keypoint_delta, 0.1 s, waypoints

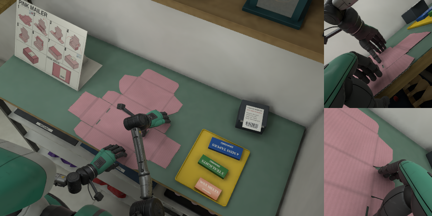R -28 1193 673, 2 100 3, 70 -4 72, 96, tips 15 -13 123, 21 106 124, 4 106 125, -13 107 122, -28 104 102. L -163 1201 515, 40 81 42, -57 58 -58, 39, tips 15 -20 124, 21 -74 125, 4 -74 125, -12 -75 122, -28 -77 109. Base. Camera 1208, 1 84 54, 100 -1 0

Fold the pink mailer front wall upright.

R502512501497499496496503497t500501501i500500500m501500500r500500500 L511489504500500501494506498t500500500i500500500m500500500r500500500l500500500 B500500500
